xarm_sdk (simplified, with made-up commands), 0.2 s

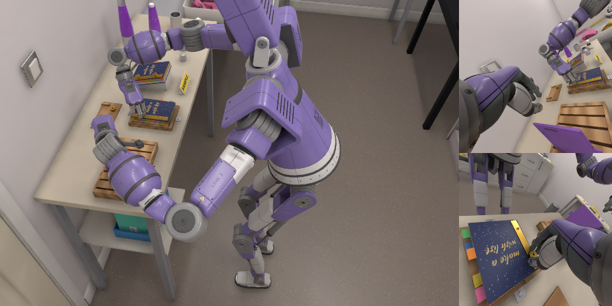R 520 -125 910, 0 1 -100, -59 80 0, 13, tips 15 31 124, 24 60 126, 7 60 126, -10 40 65. L 519 128 1056, 24 -39 -89, -47 75 -46, 13, tips 15 -33 124, 24 -61 125, 7 -61 125, -10 -40 66. Base. Camera 27 939 2012, 8 -64 -77, -99 -15 2
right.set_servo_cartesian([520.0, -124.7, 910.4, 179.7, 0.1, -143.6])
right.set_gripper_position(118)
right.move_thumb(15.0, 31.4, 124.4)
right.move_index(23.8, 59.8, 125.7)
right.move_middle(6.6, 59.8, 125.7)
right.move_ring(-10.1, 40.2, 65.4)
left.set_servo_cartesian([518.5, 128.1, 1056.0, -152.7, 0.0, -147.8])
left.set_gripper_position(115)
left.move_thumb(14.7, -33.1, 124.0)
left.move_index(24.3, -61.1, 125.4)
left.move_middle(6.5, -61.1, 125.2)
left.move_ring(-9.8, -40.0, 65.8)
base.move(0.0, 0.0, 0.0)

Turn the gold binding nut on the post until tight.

right.set_servo_cartesian([519.8, -125.8, 909.4, 180.1, -0.1, -169.1])
right.set_gripper_position(1)
right.move_thumb(16.8, 45.3, 120.6)
right.move_index(22.8, 52.8, 123.8)
right.move_middle(5.5, 54.6, 123.1)
right.move_ring(-10.1, 40.2, 62.9)
left.set_servo_cartesian([518.5, 127.5, 1056.4, -152.8, 0.0, -147.8])
left.move_thumb(14.8, -33.4, 124.0)
left.move_index(24.3, -61.2, 125.4)
left.move_middle(6.5, -60.3, 125.2)
left.move_ring(-9.8, -40.1, 65.6)
base.move(-0.2, 0.0, 0.0)
